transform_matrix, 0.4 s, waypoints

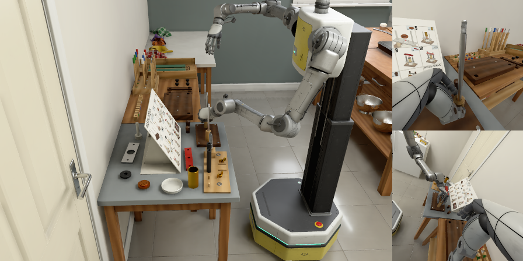R 503 -419 374, 0 0 -100, 50 87 0, 104, tips 9 -10 133, 25 112 135, 6 113 135, -11 113 131. L 574 -82 73, -9 -57 -81, -98 18 -1, 12, tips 15 -31 134, 17 -69 135, 7 -48 68, -11 -46 60. Base. Camera 684 1612 1007, -3 -86 -51, -100 3 0
right matrix: -0.867 0.498 -0.001 0.503 0.498 0.867 0.003 -0.419 0.002 0.002 -1.000 0.374; gripper: 0.104; thumb: 0.009 -0.010 0.133; index: 0.025 0.112 0.135; middle: 0.006 0.113 0.135; ring: -0.011 0.113 0.131
left matrix: -0.151 -0.984 -0.093 0.574 -0.800 0.177 -0.574 -0.082 0.581 -0.012 -0.814 0.073; gripper: 0.012; thumb: 0.015 -0.031 0.134; index: 0.017 -0.069 0.135; middle: 0.007 -0.048 0.068; ring: -0.011 -0.046 0.060
base: 0.000 0.000 0.000

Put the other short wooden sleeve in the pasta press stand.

right matrix: -0.867 0.498 -0.001 0.502 0.498 0.867 0.003 -0.419 0.002 0.002 -1.000 0.374; middle: 0.007 0.113 0.135
left matrix: -0.150 -0.984 -0.091 0.574 -0.800 0.175 -0.574 -0.082 0.581 -0.014 -0.814 0.072; gripper: 0.014; thumb: 0.015 -0.029 0.134; index: 0.017 -0.071 0.135; ring: -0.011 -0.046 0.062
base: 0.001 0.000 0.000
